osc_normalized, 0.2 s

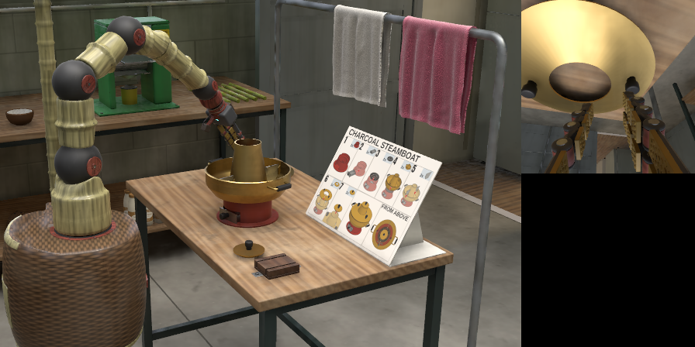R 604 458 893, 50 30 -81, -53 85 -1, 37. Base. Camera -21 -2004 1620, 26 91 -31, 96 -27 0

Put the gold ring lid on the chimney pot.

[-0.010, 0.161, -0.099, 0.000, 0.000, 0.000, 0.44, 0.000, 0.000, 0.000]
